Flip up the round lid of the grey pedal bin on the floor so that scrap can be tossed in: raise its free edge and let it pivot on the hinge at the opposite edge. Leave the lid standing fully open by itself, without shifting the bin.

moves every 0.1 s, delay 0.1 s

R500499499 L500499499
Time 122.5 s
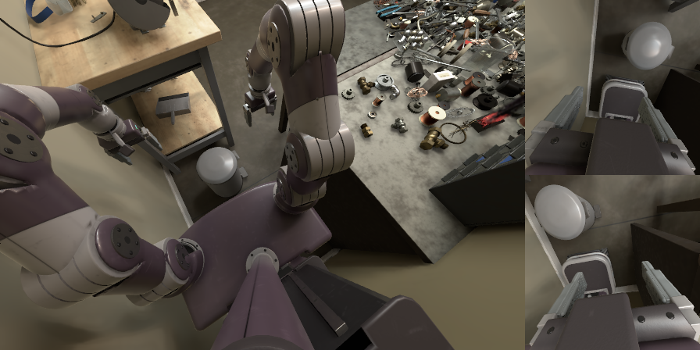C569 R502644365500600501585499553094e519541315 L404634319499600501585500552094e431539267

R500502499 L500502499
R500508499e500509500 L500508499e500509500
R500515499e500517499 L501516499e500518499
R500522499e500522500 L501522499e500522500
R500526500e499523503 L500525500e499522502
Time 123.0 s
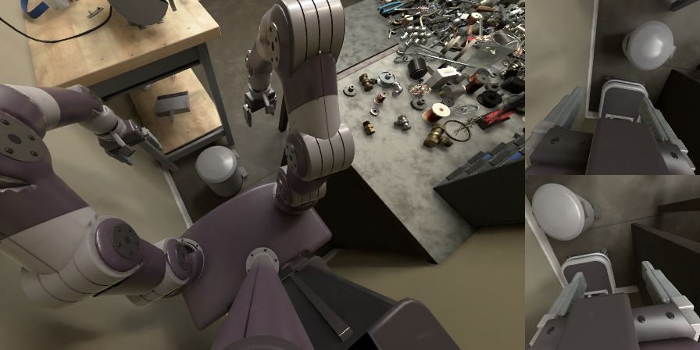C569 R502644365500600500585500553094e518541315 L404634319500600501585500552094e431539268

R501524500e499523503 L500524499e499522502
R501521499e500521500 L500521499e500521500
R500518499e500520499 L500518499e500520499
R500519499e500520500 L500519499e500520500
R500517499e500519499 L500518500e500520500
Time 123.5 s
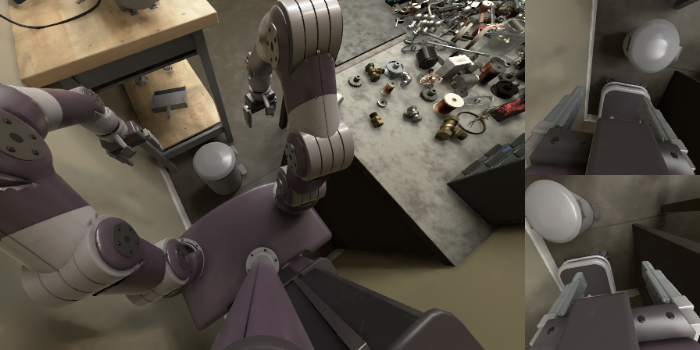C569 R502645365500600501585500553094e518542316 L404635319500600501585500552094e431540268

R500512499e501518496 L500513500e501518498
R500504499 Le501509497
hold
hold
hold
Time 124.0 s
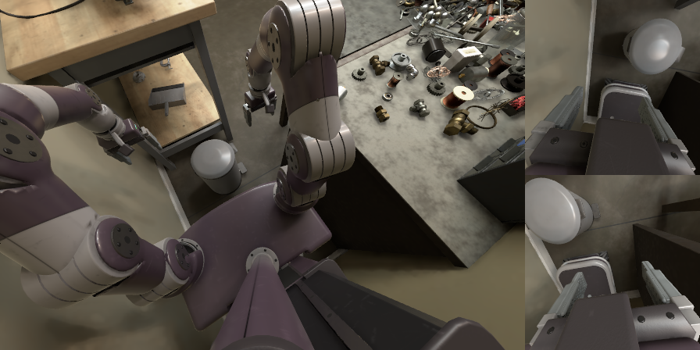C569 R502643365500600501585500552094e519541314 L404633319499600501585500552094e431539267

hold
R499511503503502498500 L500498499
R497524507507504496500 L500496500501500501500
R493537511510506496500 L500494501502500501500
R489546512513508498500 L500491501503500502500
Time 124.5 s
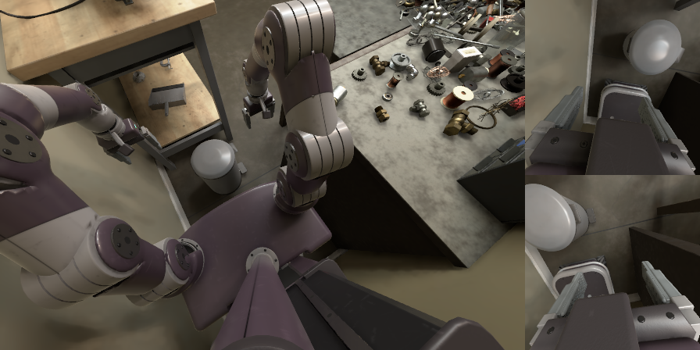C569 R501651367504600507587493549094e517543317 L404633319499600502585500552094e431539267

R486551512515508502500 L499488501504500502500
R484551511514508506493 L498486501504500502500
R484547509511507512500 L498485502504500503500
R485542507508507516488 L499483502505500504500
R486535505505506519500 L499481502506500504500
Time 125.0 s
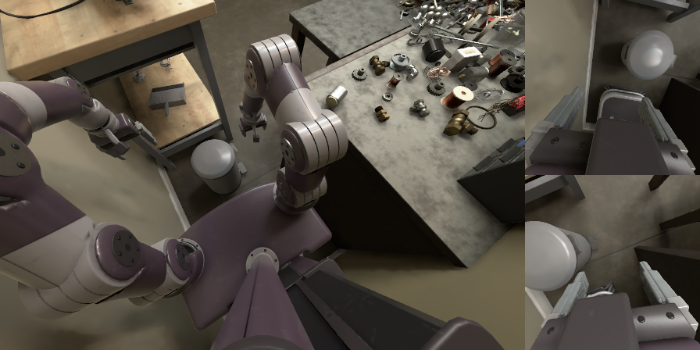C569 R493678373497596528594494533082e509560326 L403626320494599509585500552094e434536262

R487530503503505520495 L499480501506500503500
R487528503502504520500e505526521 L499480502506500504500e504497493
R487526503502504519495e507528520 L499480501506500504500
R487525502502504520500e507531519 L500479500506500504500e505497492
R487524501502505520495 L500479500506500504500e508495485
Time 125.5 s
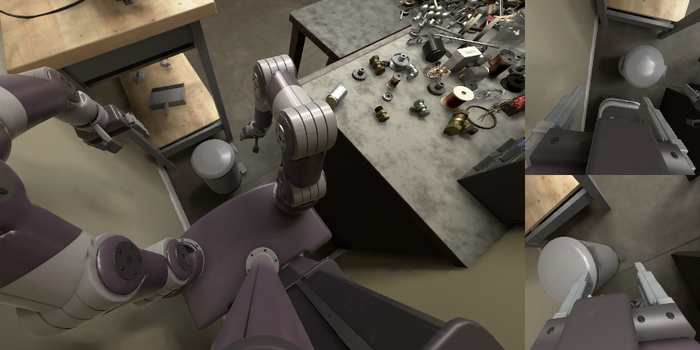C569 R485694375467588533593526525072e511576335 L402615321487597520585501552094e438532254

R487524500501505520500 L500481500506500503500
R486524500501505519495 L500482499506500503500
R486523499502505519500 L500482499505500503500
R488522499502505519495 L500484499505500503500
R489522499502506520500 L500486499504500503500
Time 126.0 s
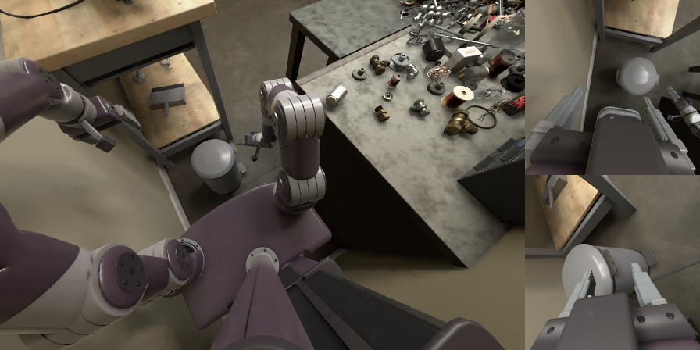C569 R478708375441571538580557518057e514596343 L402605322481593531585500552094e443530246

R490521499502506520494 L501489499503500502500
R493518500502505519500 L501491499502500501500
R495516500502505519495 L500494498502500501500
R499514501502505519500 L500496499
R502513501501505519500
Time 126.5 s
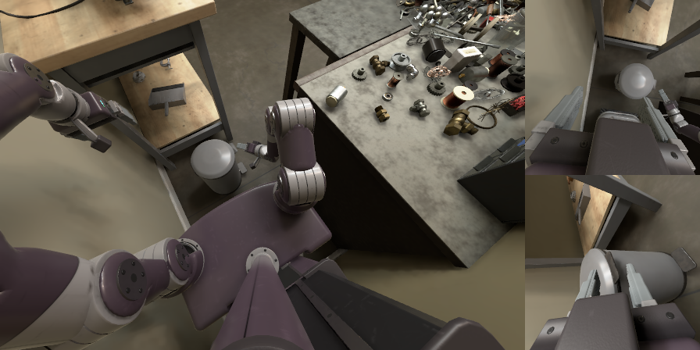C569 R473719375424545546556582512046e518621345 L402600321478591535585500552094e445529242

R505511501501504519500
R507509500501503519500
R508506499501503517500
R508504498501502514500
R507502498501501510500
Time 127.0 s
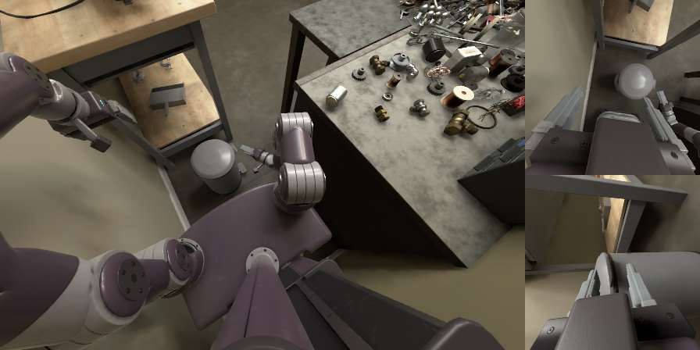C569 R476724376415516551524596511046e527647339 L403600321478591535585500552094e445529242

R506501498500501507500
R503501498500501504500 L500499498
R501500498
hold
hold
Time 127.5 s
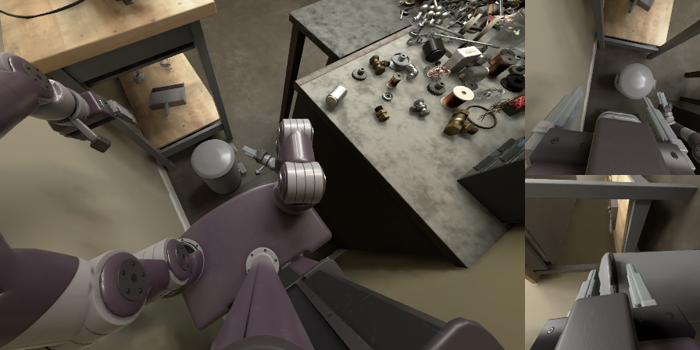C569 R478725375415510552518598511046e528651337 L403600321478591535585500552094e445529241

hold
R500499500
hold
R500498500 L500499498
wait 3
R496499500
R490499501500500500497
R485500503
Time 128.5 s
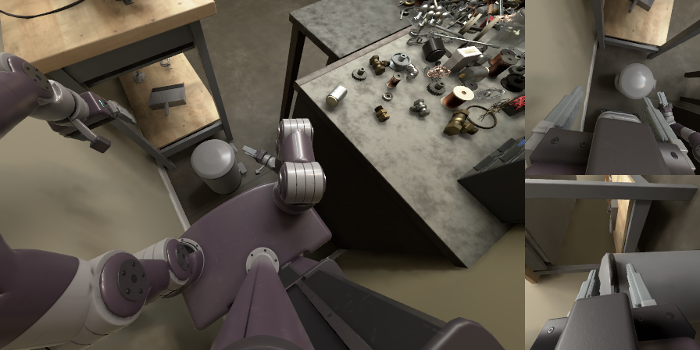C569 R477725375415510552518598511046e526651337 L402600321478591535585500552094e445529241

R481500504
R479501504
R480501504
R485500504500500500487
R489499502500500500473
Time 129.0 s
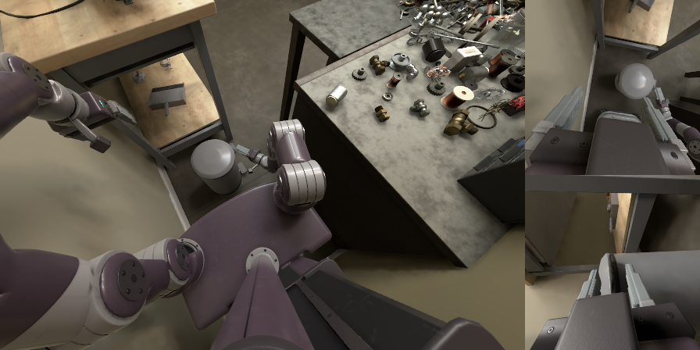C569 R466725378415510552518598511031e518652337 L403600321478591535585500552094e445529241

R494494501501500499500
R497488500501500498500
R499481499502500497500
R498475499504499495500
R496469498505499493500
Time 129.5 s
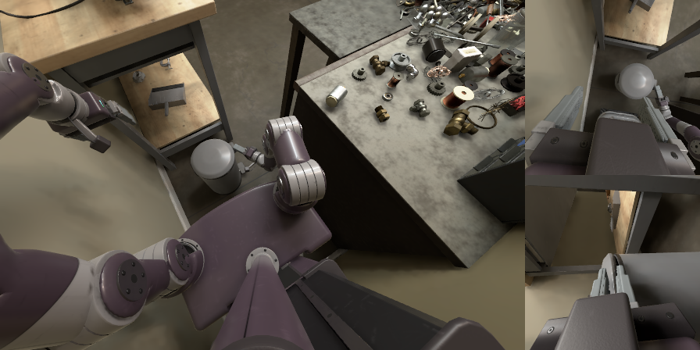C569 R464721378415511552521597512016e516646339 L403600321478591535585500552094e445529241

R494463497505500491500
R490457494506500490500
R487454492508499489500
R483453490508499488500
R480454488508499489500
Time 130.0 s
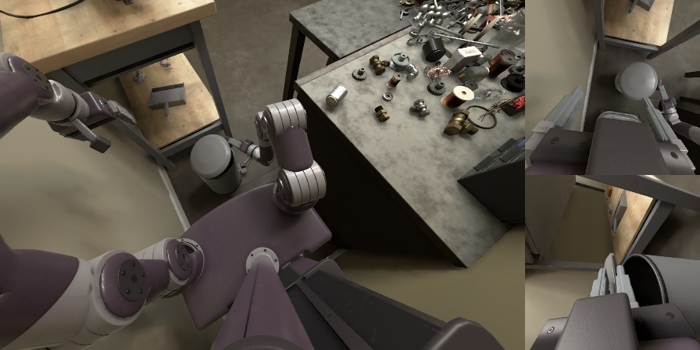C569 R460701375418521554538590522016e509620341 L403600321478591535585500552094e445529241

R477456486508499489500
R474459485508500488500
R471461483508500488500
R469463481508499488500
R466467480508499488500
